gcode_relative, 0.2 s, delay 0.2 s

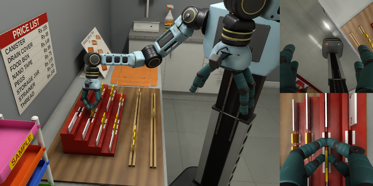R 523 -453 162, 30 25 -92, 64 -77 0, 0, tips 19 -6 130, 19 7 130, -19 9 131, -19 -9 131. L 539 133 492, 0 0 -100, 0 -100 0, 112, tips 19 66 131, 19 -66 131, -19 -66 131, -19 66 131. Base. Camera 1027 304 774, -64 -57 -51, -68 73 4

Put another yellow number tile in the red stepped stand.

T1 G91 G1 X-0.1 Y0.1 Z-9.3
